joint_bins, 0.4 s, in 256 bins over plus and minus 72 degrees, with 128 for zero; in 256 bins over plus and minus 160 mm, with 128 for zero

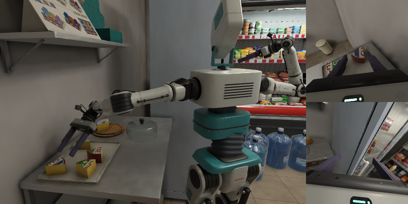R joints -10 76 95 127 -65 96 8, 296 -365 493, 88 32 -36, 40 -89 19, 128. L joints 100 107 -116 89 -138 99 119, 114 793 91, -53 58 -62, 74 67 0, 77. Torso joints 393. Base. Camera -741 651 525, 92 -31 -25, -32 -95 -1

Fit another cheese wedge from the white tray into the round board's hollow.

128 128 128 128 128 128 128 255 126 127 123 123 129 121 130 146 128 128 128 128
